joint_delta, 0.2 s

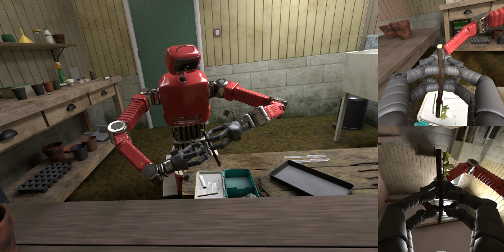R joints 106 23 -96 63 21 65 -40, 699 57 216, -13 95 29, -98 -8 -18, 17, tips 18 -17 131, 18 16 130, -18 17 130, -18 -16 130. L joints 100 47 -64 94 -50 48 -156, 695 65 238, 14 -94 -31, -98 -9 -15, 7, tips 18 12 130, 18 -11 130, -18 -10 130, -18 11 130. Torso joints 24. Camera 1389 -2 594, -93 0 -37, 5 99 -11

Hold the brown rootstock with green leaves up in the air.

R502495493501509496495499t500500500i500499500m500500500r500501500 L499500500500500500499493t500496497i500507496m500508496r500491495 T501
